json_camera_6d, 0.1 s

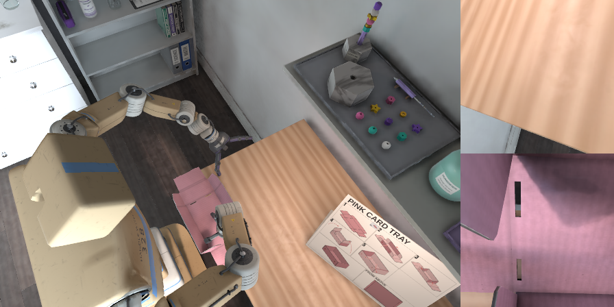R -21 334 1296, -3 46 89, -50 -77 39, 126, tips 0 -102 126, 0 103 128. L 27 18 1388, 64 56 52, -65 76 -3, 126, tips 0 101 126, 0 -103 129. Base. Camera 2058, 3 -47 -88
{"right": {"position": [-0.021, 0.334, 1.296], "rotation": [-0.865, 0.434, -0.252, -0.501, -0.774, 0.387], "gripper": 0.126, "thumb": [0.000, -0.102, 0.126], "index": [0.000, 0.103, 0.128]}, "left": {"position": [0.027, 0.018, 1.388], "rotation": [0.412, 0.322, -0.853, -0.648, 0.761, -0.025], "gripper": 0.126, "thumb": [0.000, 0.101, 0.126], "index": [0.000, -0.103, 0.129]}, "base": [0.000, 0.000, 0.000]}

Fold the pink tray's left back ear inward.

{"right": {"position": [-0.022, 0.339, 1.302], "rotation": [-0.867, 0.429, -0.253, -0.498, -0.762, 0.414], "gripper": 0.126, "thumb": [0.000, -0.101, 0.127], "index": [0.000, 0.100, 0.130]}, "left": {"position": [0.007, 0.031, 1.387], "rotation": [0.409, 0.321, -0.854, -0.648, 0.761, -0.025], "gripper": 0.126, "thumb": [0.000, 0.101, 0.127], "index": [0.000, -0.102, 0.129]}, "base": [0.000, 0.000, 0.000]}
